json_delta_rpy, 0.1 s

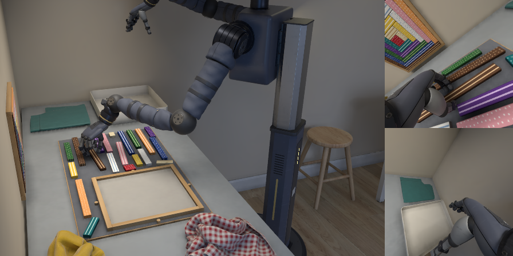R 622 4 430, 0 0 -100, 100 0 0, 96, tips 15 -12 123, 21 106 124, 4 106 125, -13 107 122, -28 104 102. L 545 461 27, 0 0 -100, -56 -83 0, 27, tips 15 -26 124, 23 -68 125, 6 -68 125, -10 -40 67, -22 -39 59. Base. Camera -517 1609 804, 43 -81 -40, -88 -47 1

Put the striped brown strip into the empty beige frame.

{"left": {"position": {"x": 0.0, "y": -0.1, "z": -0.8}, "grip": 0.29}}
